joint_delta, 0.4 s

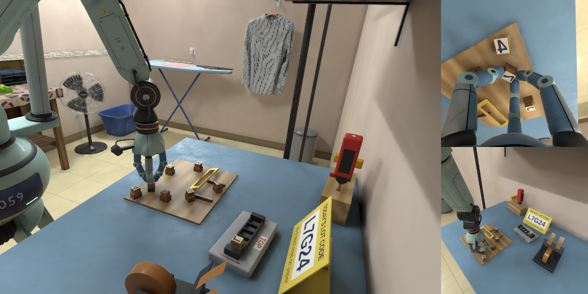R joints -31 29 122 -11 22 -84, 330 216 38, 0 1 -100, -58 82 0, 18, tips 0 -29 147, 10 6 147, -9 6 147. Torso joints 272. Base. Camera 769 -322 442, -35 85 -40, 91 41 5

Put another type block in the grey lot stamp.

R500500500500500500482t500514497i493492497m507492497 B500500500
